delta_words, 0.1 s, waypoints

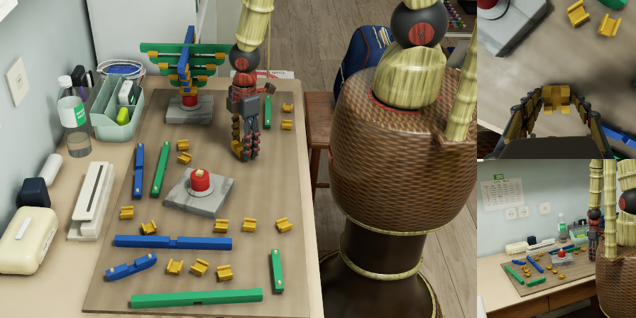R 14 911 1247, -1 100 0, -49 0 87, 67. Camera 955, 0 61 79, 100 0 0

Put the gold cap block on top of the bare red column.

R right 0 tipaway 0 close 39
